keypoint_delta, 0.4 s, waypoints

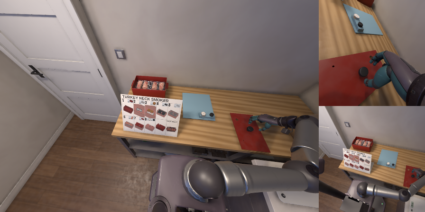R 699 705 352, 0 100 0, -54 0 84, 56, tips 15 12 124, 24 82 126, 6 82 125, -10 40 66, -21 40 59. Base. Camera 793, 0 80 60, 100 0 0

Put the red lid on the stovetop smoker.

R496549499498500503502500495t500500500m500500500r500499500l500500500
